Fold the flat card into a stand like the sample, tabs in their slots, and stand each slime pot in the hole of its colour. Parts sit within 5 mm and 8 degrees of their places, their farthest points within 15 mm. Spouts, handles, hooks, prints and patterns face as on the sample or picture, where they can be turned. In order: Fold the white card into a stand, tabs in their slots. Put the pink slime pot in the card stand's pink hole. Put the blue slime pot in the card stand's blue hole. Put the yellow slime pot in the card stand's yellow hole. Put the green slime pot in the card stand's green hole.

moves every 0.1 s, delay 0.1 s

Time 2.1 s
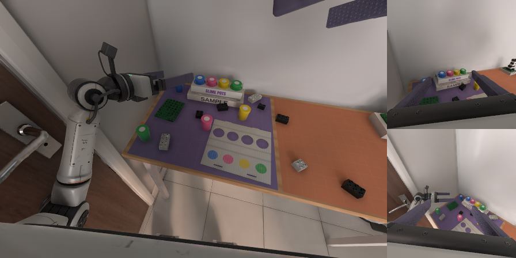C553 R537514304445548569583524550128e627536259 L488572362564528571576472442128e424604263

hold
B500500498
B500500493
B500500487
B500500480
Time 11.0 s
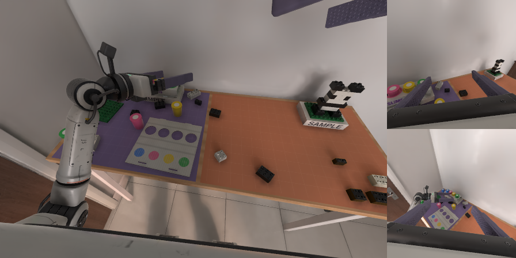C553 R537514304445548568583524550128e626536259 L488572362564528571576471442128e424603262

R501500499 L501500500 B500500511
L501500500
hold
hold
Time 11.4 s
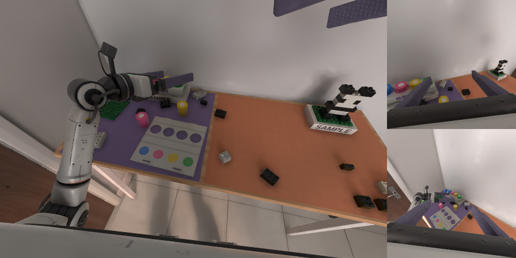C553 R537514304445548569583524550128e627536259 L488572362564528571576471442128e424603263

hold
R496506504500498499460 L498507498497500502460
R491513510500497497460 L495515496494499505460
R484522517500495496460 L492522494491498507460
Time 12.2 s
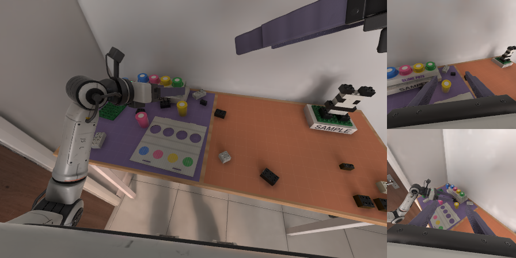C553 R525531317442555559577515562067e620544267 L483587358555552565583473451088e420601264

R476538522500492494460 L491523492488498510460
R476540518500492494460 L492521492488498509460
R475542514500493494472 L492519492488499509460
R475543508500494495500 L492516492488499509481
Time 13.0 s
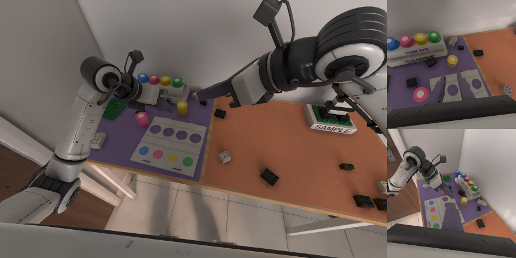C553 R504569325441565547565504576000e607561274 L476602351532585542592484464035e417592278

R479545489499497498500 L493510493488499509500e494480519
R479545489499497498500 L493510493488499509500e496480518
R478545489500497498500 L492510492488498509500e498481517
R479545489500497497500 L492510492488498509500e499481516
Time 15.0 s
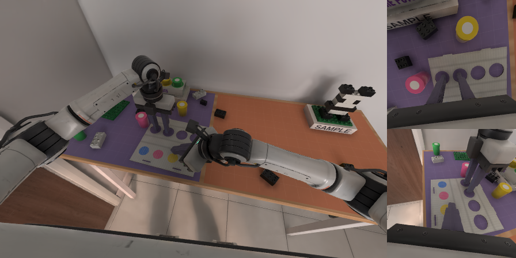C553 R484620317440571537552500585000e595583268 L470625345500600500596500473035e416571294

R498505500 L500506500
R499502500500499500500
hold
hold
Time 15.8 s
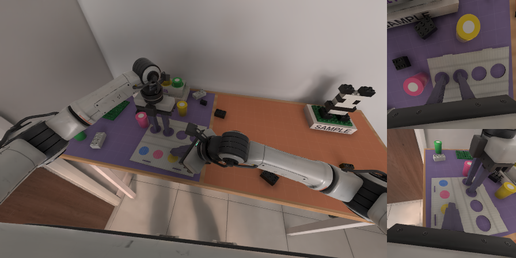C553 R484621316439571536551500586000e595583268 L470626345500600500596500473035e416571294

R501501495 L501500496
R502501496 L502500493
R502502496 L503500492
R501503496 L502500492
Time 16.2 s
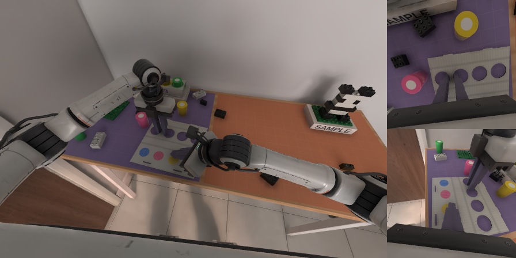C553 R484622314439571536551500586000e596584266 L471626342500600500596500472017e415572293

R500506497 L501500495
R500509499 L500500498
R501507500
hold
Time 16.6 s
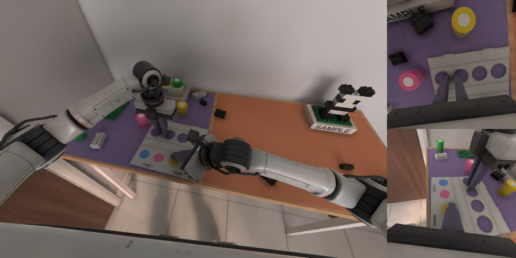C552 R484623314439570537551500586000e596585265 L471626341500600501596500473017e414572293

hold
R501507500 L500496500506500498500
L500491499513500496500
L500489499517500495500
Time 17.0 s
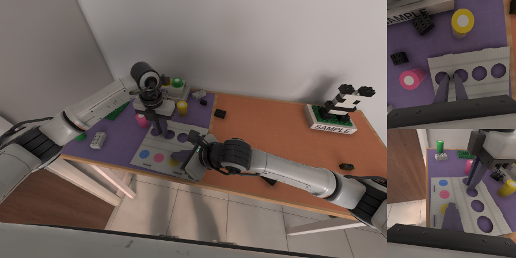C552 R484623314438570537551500586000e596585265 L471624341503599511596500473017e410573290

L500488498518500495500
L500488497518500495500
L499487497517500495500
L499487496518501495500
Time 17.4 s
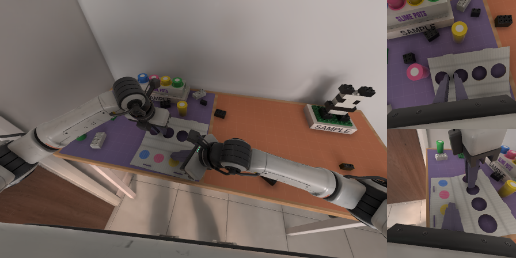C552 R484623314438569537551500586000e596585265 L470620340510592537596500473016e399575281

L499486495518501495500
L498487494518500495500
R503506500 L499488494517501495500
R503494503499499498500 L500492496510501497500
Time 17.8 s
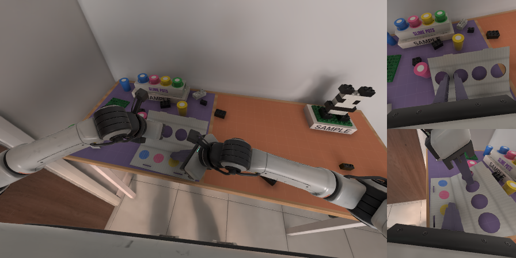C552 R484623314438569537551500586000e596585265 L470615338517577561596500473016e389576271

R504480509499496498500 L500497498
R503466521500494499500
R501460530500492500500 L499502500500500500500
R498462538499491500500 L499502500
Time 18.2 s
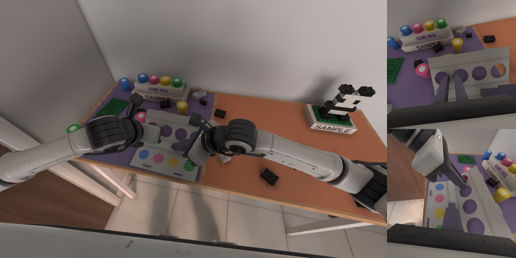C552 R485610322436571531544500590000e597576273 L470613337518576563596500473016e388576270

R497467544499491500500
R495471547500491500500
R494476548501493500500
R493489545501494500500
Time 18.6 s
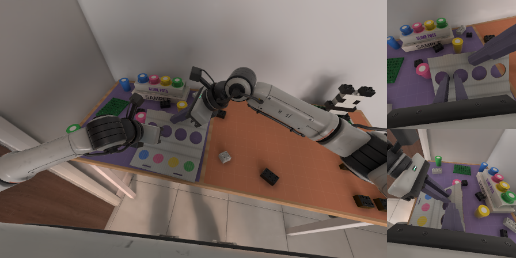C553 R483597342433571522532500595000e588565284 L470614337518576563596500473016e388576270

R493502540500496500500
R493514526500498500500
R492519509
R492513494
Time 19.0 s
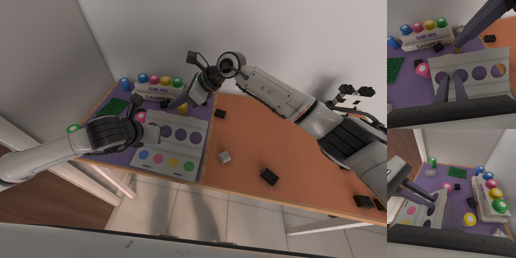C553 R480601353432571518527501596000e578563288 L470614337518576563596500473016e388576270

R492503485
R494497482
R494495482
R493496480
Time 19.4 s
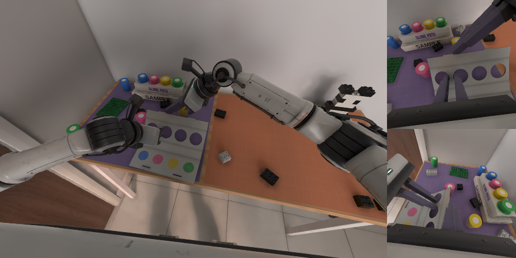C552 R478600348433571521529499596000e581564287 L470614336518576562596500472016e387576269

R492498479
R492503481
R493507483
R494511485
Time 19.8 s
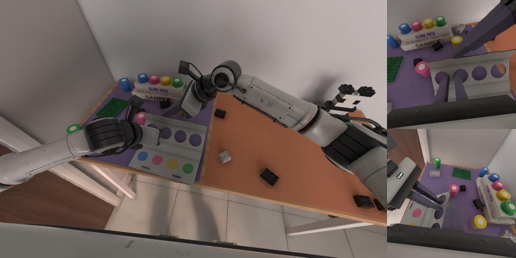C553 R476600343433571522529498596000e583565286 L469615336518577562596500472016e387576269

R495514486
R497515488
R500514490
R500506497
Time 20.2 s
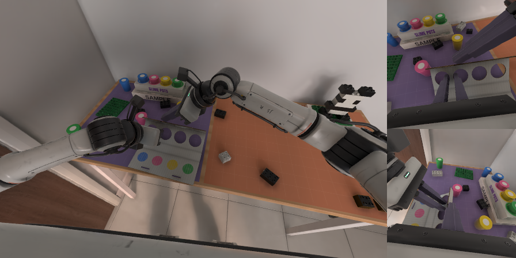C553 R475602340432570521528499596000e583567285 L469616336517578560596500472016e388576270

R501500505 L502493506503500499500
R506503518499501499500 L502496507498500500500
R511510528 L502500507492500502500
R513515531499502499500 L502503508489499503500
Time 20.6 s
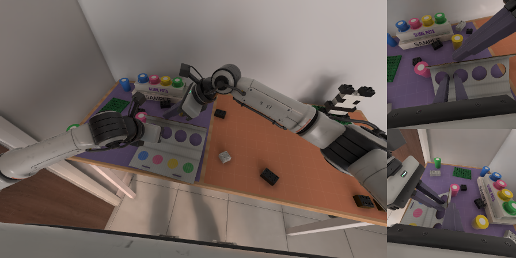C552 R478603347432570521529500596000e581566286 L470615338516582555596500472016e390575273

R512515530 L502507506487499504500
R508517524500502500500 L502509505485500504500
R504518518500503500500 L501508504486500504500
R501512510 L501504502492500502500
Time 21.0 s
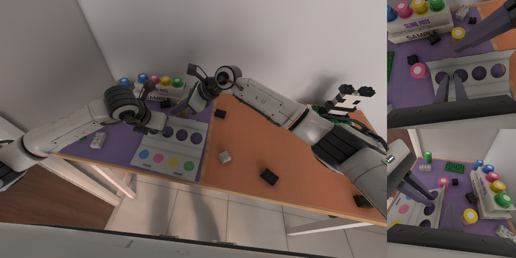C553 R481610357433571522532501595000e577567286 L470619340510593537596500473016e399575282

R500504504
L500500500500500500500
hold
hold
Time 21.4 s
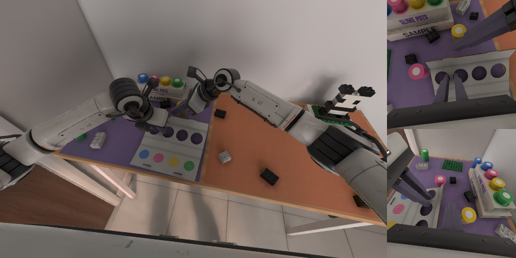C553 R481611358433571522532500595000e576567287 L470619340510594534596500473016e400574283

L500502501500500500540
L500502501500500500540
L500501500501500500540
L500500500501500500540
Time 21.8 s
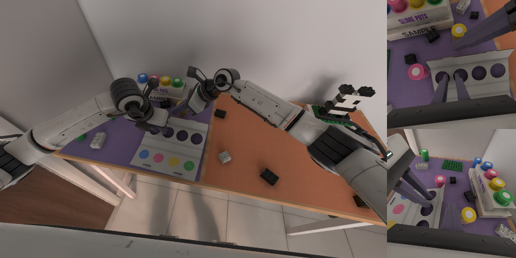C553 R481611358433571523532500595000e576567287 L471620340509593534596500473043e400575283

L500500500500500500540
L500500500500500500534
hold
hold
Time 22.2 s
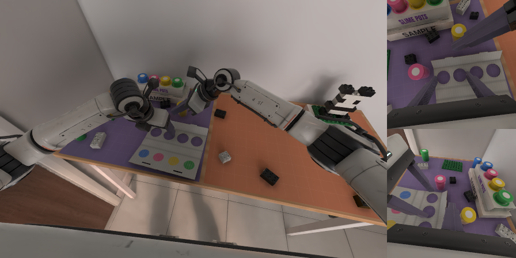C553 R481611358433571523532500595000e576567287 L471620340509593534596500473090e400575283

hold
hold
hold
Le506512495
Le514524491
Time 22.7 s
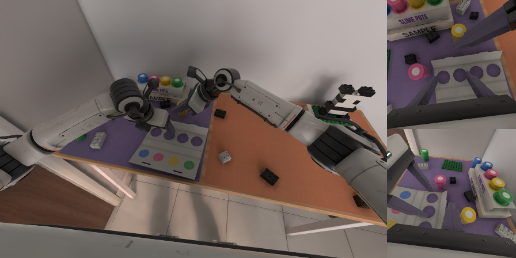C553 R481611358433571523532500595000e576567287 L470619340509593535596500473090e401577282

L501500500e519530488
Le522529488
Le524528486
Le526527486
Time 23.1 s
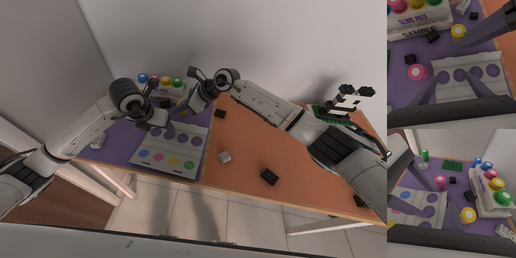C553 R481611358433571523532500595000e576567287 L471619340510593534596500473090e410589276

Le529525486
Le531523486
L500500500e525516489
Le512508495
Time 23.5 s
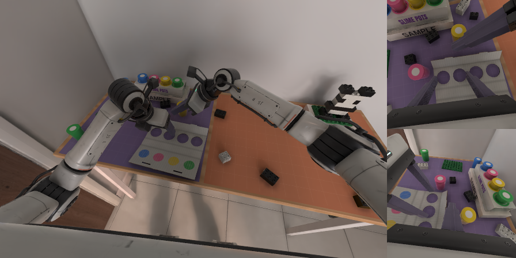C553 R481611358433571523532500595000e576567287 L471620340510593534596500473090e422598271

hold
L500500500
hold
hold
R500502500 L500496498503504499500e489499495
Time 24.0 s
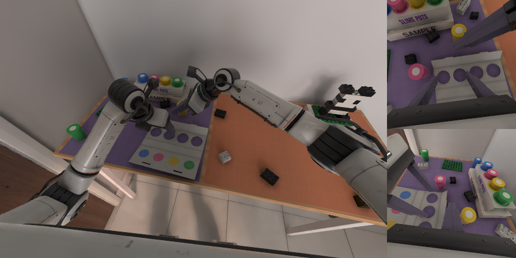C553 R481611358433571523532500595000e576567287 L471619340509593534596500473090e423599271

R498504501500501500500 L500491494508508497500e474497490
R496506502 L497487487509512497500e462494485
R496507502500501500500 L494486480508515497500e462494481
R496507502 L490488474506516496500
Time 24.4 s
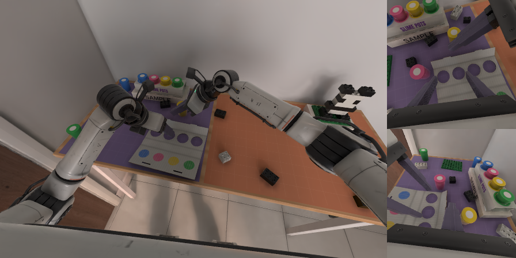C553 R480613359433571523533500594000e575568287 L470615336518589542591501460090e409597265

R496507502500501500500 L487492469505517496500
R496507502 L485495466506517496500
R495508501 L484498463507517496500
R494508501 L484501466507517495500e464481439
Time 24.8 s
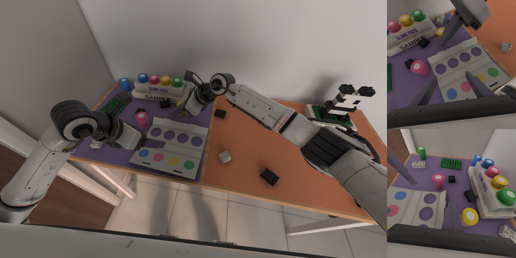C553 R479616360434571524534500594000e572569287 L464612322534583544578500438090e390592245

R495509501 L485503473506518494500
R496509501 L489509483505518494500
R496509501 L493516494504517495500
R496507501 L497520500504517495500
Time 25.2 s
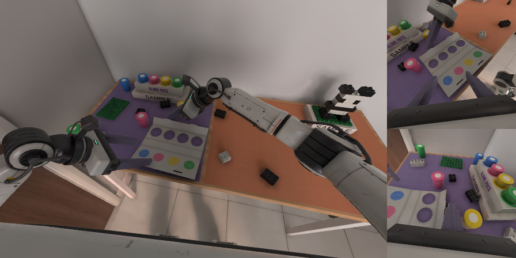C552 R476620360434571524534500594000e569570287 L458614312553575539559501419090e381584226

R497506501 L499522502504517494500
R498504499 L501519502503515494500
R498503495 L501514502502514495500
R498502490 L500510501502510496500
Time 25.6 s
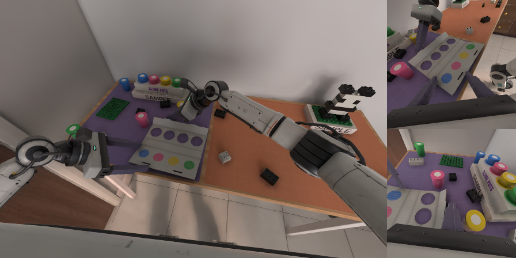C553 R475622360434571524534500594000e569571286 L458623313567568528538501408090e381584227

R496500485 L500510499502504496500
R495494483500499500500 L500510498
R493488482500498500500 L499510499
R494482484500498500500
